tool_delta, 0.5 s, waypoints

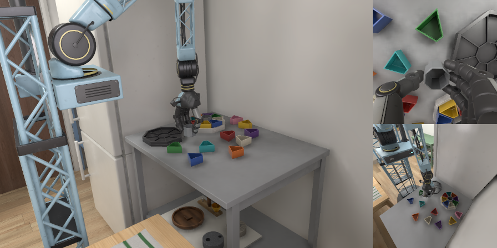R -13 495 1321, 0 100 0, -65 0 76, 50, tips 0 -34 175, 30 28 177, 0 39 179, -30 28 177. Camera 579, -2 34 94, 100 6 0

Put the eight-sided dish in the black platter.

R535609494497501440485t500509497i500499500m500486497r500499500
